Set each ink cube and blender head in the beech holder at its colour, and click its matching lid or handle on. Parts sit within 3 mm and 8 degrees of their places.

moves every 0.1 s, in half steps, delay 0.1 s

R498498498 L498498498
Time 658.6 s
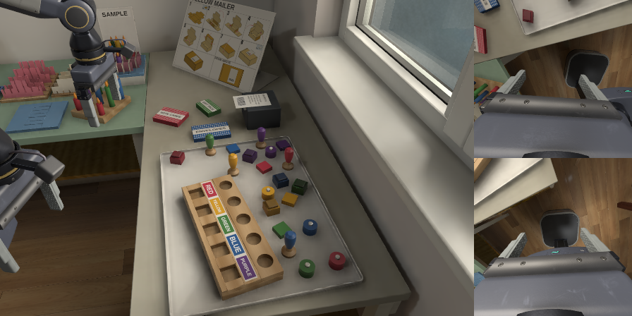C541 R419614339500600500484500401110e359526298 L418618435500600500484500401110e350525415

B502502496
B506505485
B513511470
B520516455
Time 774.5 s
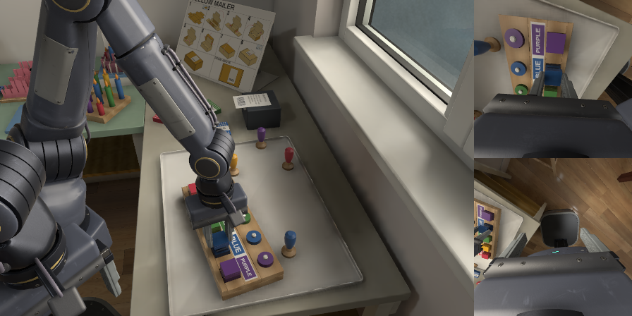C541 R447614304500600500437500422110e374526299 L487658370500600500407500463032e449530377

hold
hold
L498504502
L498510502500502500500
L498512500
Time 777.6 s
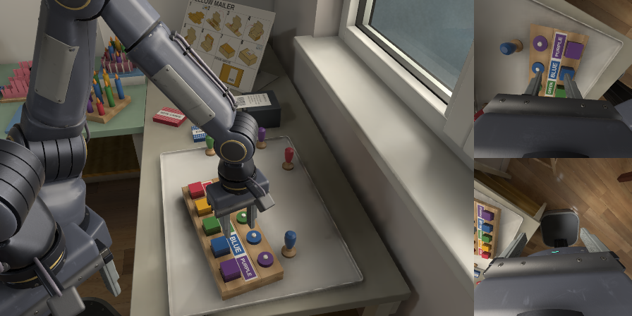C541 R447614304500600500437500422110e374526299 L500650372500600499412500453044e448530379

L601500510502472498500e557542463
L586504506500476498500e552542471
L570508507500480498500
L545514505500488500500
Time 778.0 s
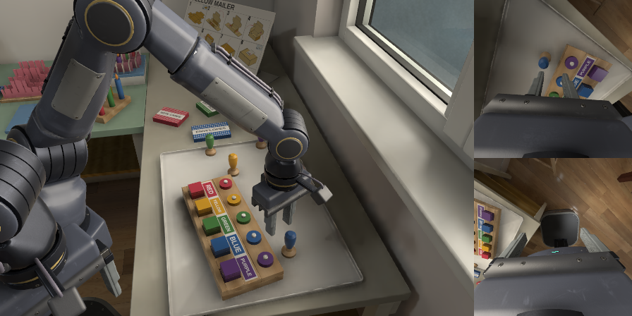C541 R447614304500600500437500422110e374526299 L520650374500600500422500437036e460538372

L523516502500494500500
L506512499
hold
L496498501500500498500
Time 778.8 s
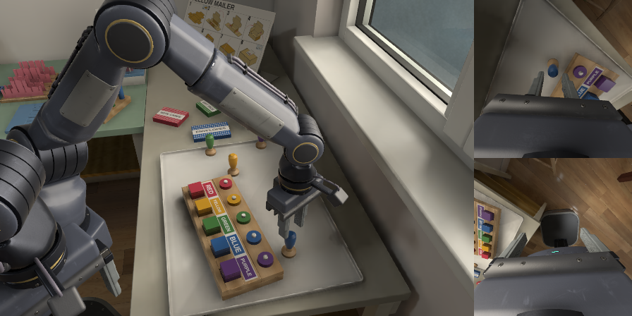C541 R447614304500600500437500422110e374526299 L525653374500600500425500434036e465543370

L496546501
L496560501
L498558500
L498544500
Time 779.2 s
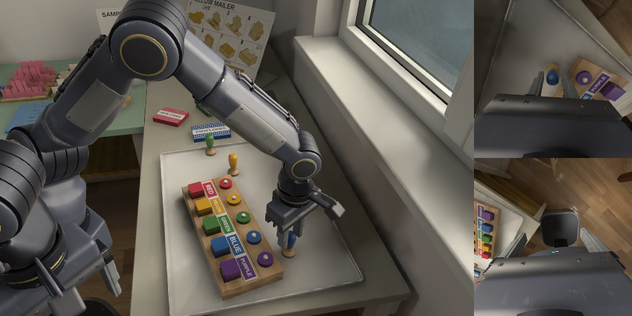C541 R447614304500600500437500422110e374526299 L524663374500600500425500434036e469547369

L498530500500500500477
L498516500
L498504500
hold
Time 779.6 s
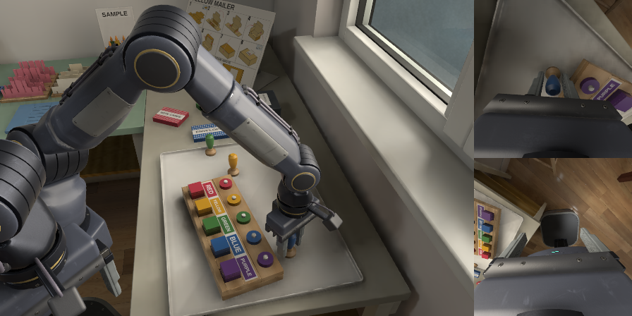C541 R447614304500600500437500422110e374526299 L525669374500600500425500434036e473551369

hold
hold
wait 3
L496480501
L492460501
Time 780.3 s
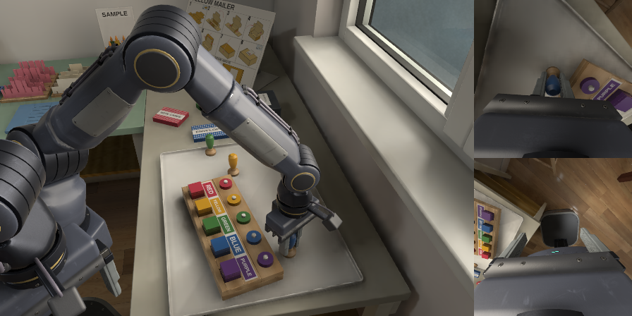C541 R447614304500600500437500422110e374526299 L524669374500600500425500434024e473551369

L474440502
L452434506
L437446510
L431466513e450456514
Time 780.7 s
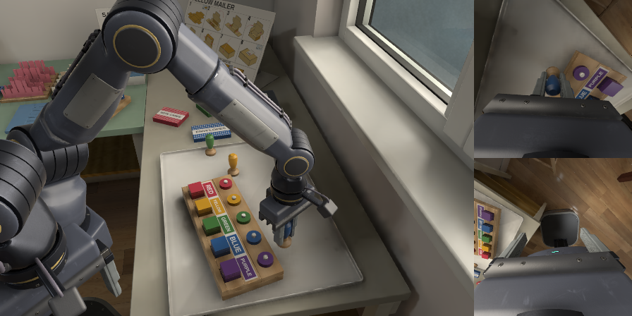C541 R447614304500600500437500422110e374526299 L520659375500600500425500434024e465543371

L435482510e459468511
L446490507500500500500e471476509
L464500506
L480504503
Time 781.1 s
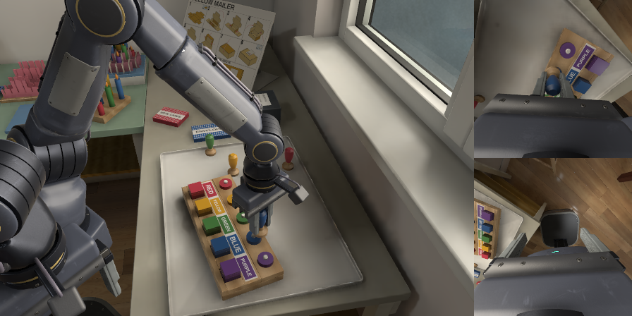C541 R447614304500600500437500422110e374526299 L507654377500600500425500434024e456536374

L490504502
hold
hold
L498504500
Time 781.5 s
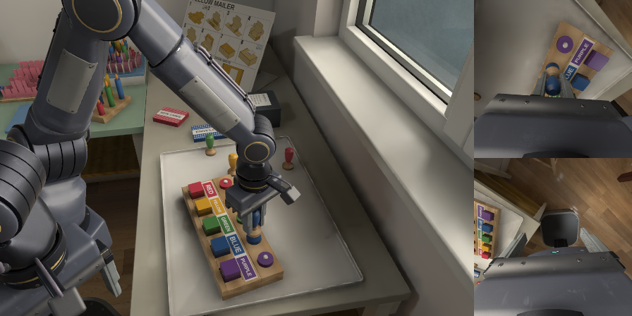C541 R447614304500600500437500422110e374525299 L505655378500600500425500434024e456535374

L498510500
L498514500
L498514498
L498512500
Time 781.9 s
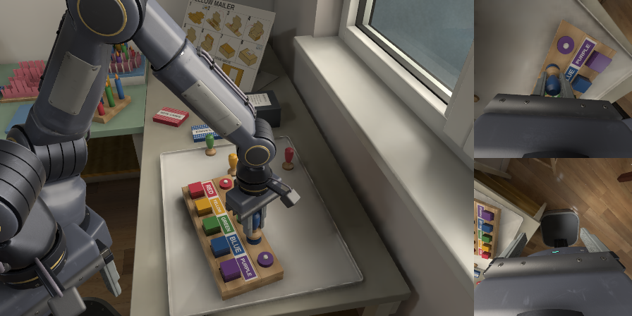C541 R447614304500600500437500422110e374525299 L505657378500600500425500434024e457536374

L498512500
L498514500
L498518498
L498524498
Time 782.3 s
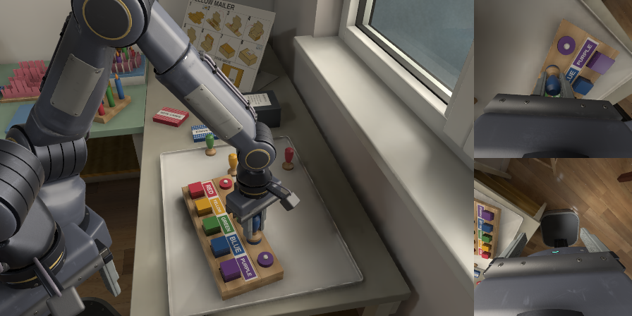C541 R446614304500600500437500422110e374525299 L505659378500600500425500434024e459537374

L498530500
hold
L496530501
hold
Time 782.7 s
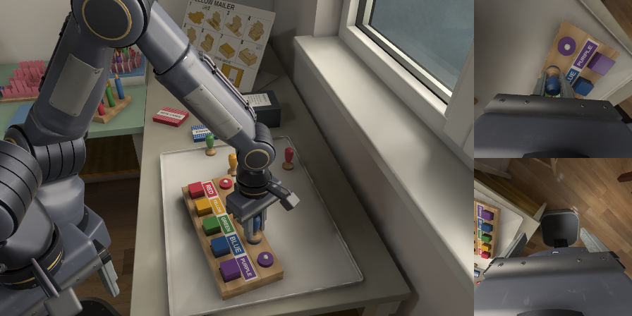C541 R446614304500600500437500422110e375525299 L505659378501600500425501434024e460537374

hold
L494514501
L494502501500500502512
L494500501
hold
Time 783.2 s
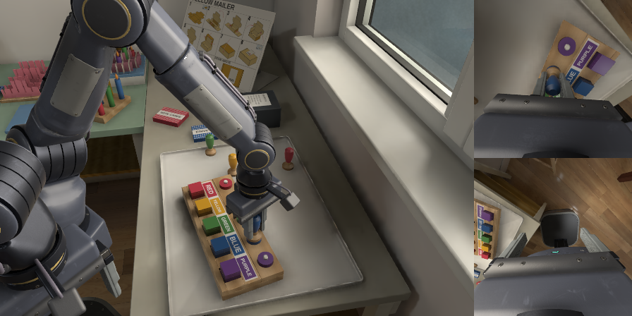C541 R447614304500600500437500422110e374526299 L505659378501600500425501434024e459537374

hold
hold
hold
L498494498
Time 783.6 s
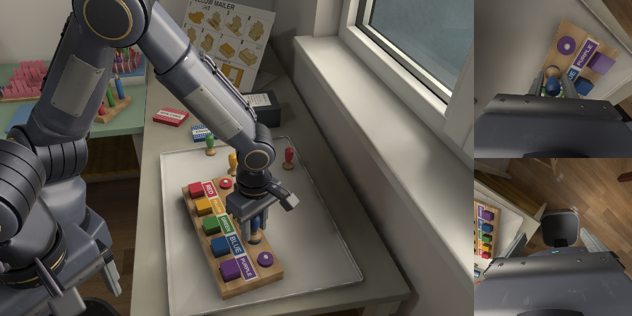C541 R447614304500600500437500422110e374526299 L505660378500600500425500434036e459537374

L498474498
L498450500
L498422500
L497408505
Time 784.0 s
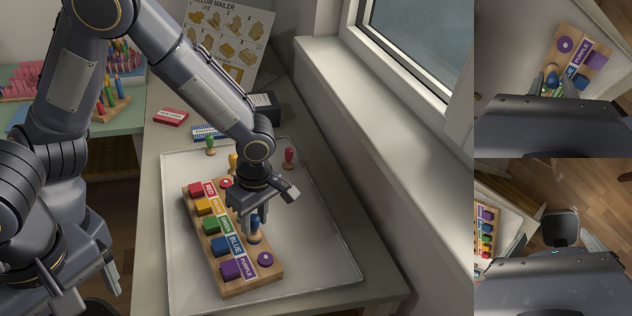C541 R447614304500600500437500422110e374525299 L505653378500600500425500434036e456535375

L492412526500498500500
L486432553500496502500
L482462580500494502500
L481484596500492500500
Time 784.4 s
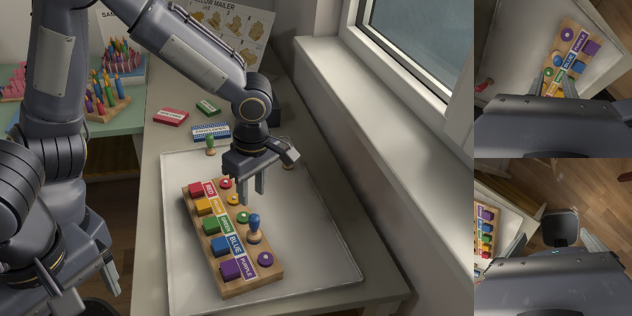C541 R447614304500600500437500422110e374525299 L503637385500600500426500433036e444528383

L476496605500490500500
L476500605500492500500
L476504605502492500500
L477506607502492500500
